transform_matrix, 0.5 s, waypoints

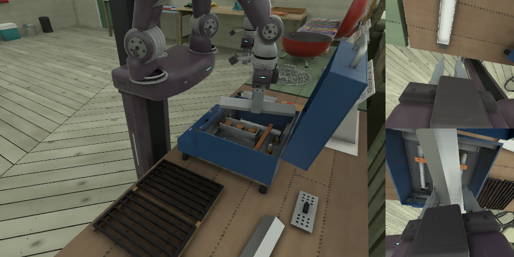R 413 -89 249, -1 -1 -100, 33 -94 1, 58. L 201 397 218, 0 0 -100, 0 -100 0, 28. Base. Camera 582 -745 594, -44 70 -56, 85 53 0
right matrix: 0.945 0.328 -0.007 0.413 0.328 -0.945 -0.009 -0.089 -0.009 0.006 -1.000 0.249; gripper: 0.058
left matrix: 1.000 0.001 0.004 0.201 0.001 -1.000 -0.001 0.397 0.004 0.001 -1.000 0.218; gripper: 0.028
base: 0.000 0.000 0.000

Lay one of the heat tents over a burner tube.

right matrix: 1.000 0.004 -0.011 0.407 0.004 -1.000 0.000 0.019 -0.011 0.000 -1.000 0.219; gripper: 0.047
left matrix: 1.000 0.001 0.005 0.201 0.001 -1.000 -0.002 0.397 0.005 0.002 -1.000 0.218
